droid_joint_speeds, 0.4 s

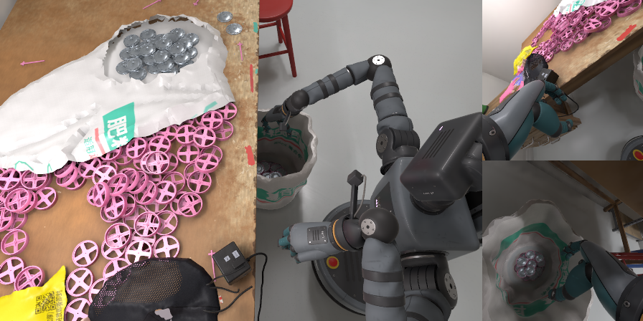R joints 12 94 -24 113 67 -62 55, 375 -396 471, -19 8 -98, 88 -43 -21, 79, tips 15 0 124, 24 94 125, 7 93 125, -10 40 66, -22 39 59. L joints 132 43 -75 117 102 -104 77, 341 103 776, 0 0 -100, -100 0 0, 42, tips 15 -18 124, 23 -75 125, 6 -75 125, -10 -40 66, -22 -39 60. Torso joints 288. Camera 431 276 1511, 7 -46 -88, -100 -4 -6

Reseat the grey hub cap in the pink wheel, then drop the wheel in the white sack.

done
